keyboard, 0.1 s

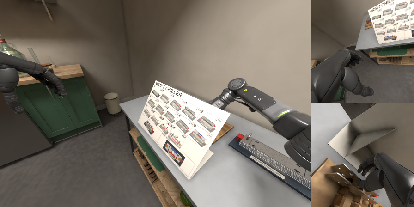R 272 381 436, -19 94 29, -84 0 -55, 14, tips 15 33 124, 24 62 125, 6 61 126, -10 40 66, -21 39 60. L -321 144 258, 0 100 0, -35 0 -94, 84, tips 15 3 124, 21 -96 125, 4 -97 125, -12 -97 122, -28 -97 106. Base. Head 1 18. Camera 477, 0 52 85, 100 0 0

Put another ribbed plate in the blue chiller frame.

R> a1 f3 x1
